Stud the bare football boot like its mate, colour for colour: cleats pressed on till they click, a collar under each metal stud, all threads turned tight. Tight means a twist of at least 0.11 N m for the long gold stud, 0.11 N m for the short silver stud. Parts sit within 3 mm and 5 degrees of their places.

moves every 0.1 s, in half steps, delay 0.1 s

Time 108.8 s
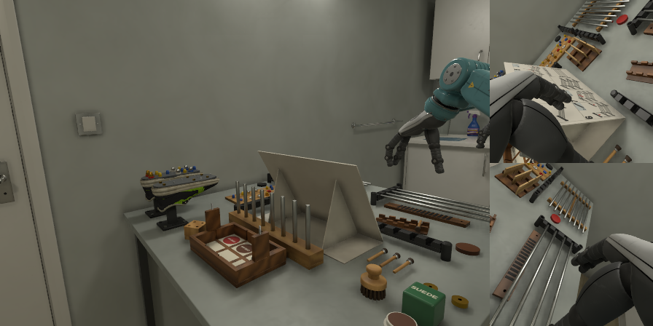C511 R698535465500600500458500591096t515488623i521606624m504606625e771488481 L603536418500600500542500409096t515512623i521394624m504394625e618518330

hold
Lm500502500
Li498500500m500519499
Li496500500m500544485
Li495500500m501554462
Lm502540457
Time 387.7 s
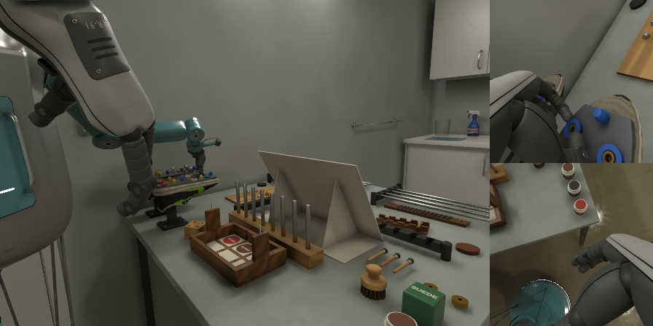C511 R463508314442565548571570492096t515488623i521606624m504606625e416479251 L451562525500600500520500402008t518470607i518438608m507455563e389510469

hold
hold
hold
Lt501495498i501506498
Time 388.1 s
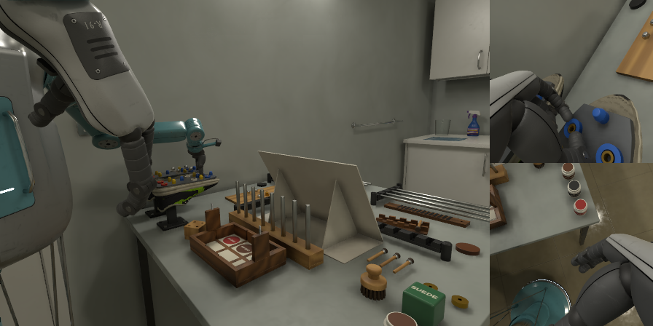C511 R463508313442565548571570492096t515488623i521606624m504606625e416479251 L451563525500600500519500402008t518469607i518438608m507455563e389511469

Lt500500501i500501500
Lt500501500i500499500
Lt500502500i500498500
Lt500503500i500497500
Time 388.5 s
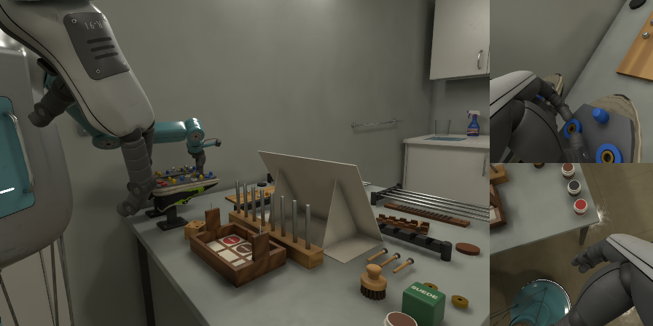C511 R463509314442565548571570492096t515488623i521606624m504606625e416479251 L451563525500600500519500402009t518470607i518437608m507455563e389511469

Lt500503500i500497500
Lt500506501i499494500m500501504
Lt499505500i498494500m500501506
Li498495500m500500506
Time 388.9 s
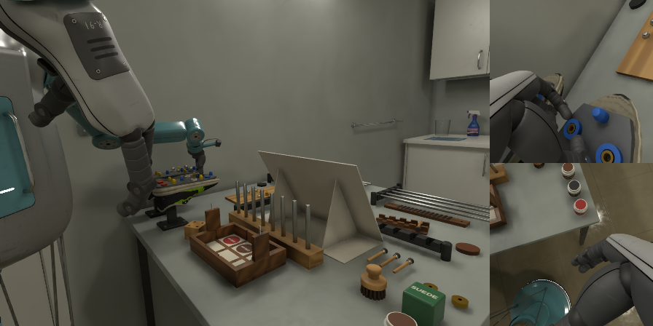C511 R463508314442565548571570492096t515488623i521606624m504606625e416479251 L451563525500600500519500402016t518475607i518432607m507456565e389511469

Li498497500m499500506
L500492500i499498500m499500506
L500476500t500496499i500504499m500500503
L500456502500504500500t501491497i502509497m500500498
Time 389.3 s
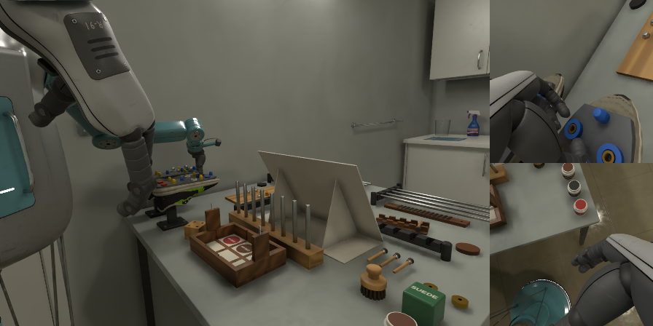C511 R463509314442565548571570492096t515488623i521606624m504606625e416479251 L451562525500600500519500402020t517477607i517429607m506456573e389511469

L502438504500508500500t501488496i502512496
L504432506502512502500t500502501i499498502m500500502
L507434509502516502500e493470515
L507442511502516500500m500500502
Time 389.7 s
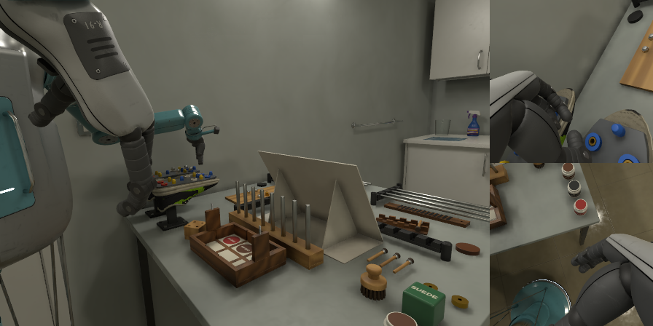C511 R463508314442565548571570492096t515488623i521606624m504606625e416479251 L452549526500600501513501401010t517471605i518435606m506456573e388507471

L509452511502512500500m500500501
L507470507500508500500i500499500
L504486504
L500498502
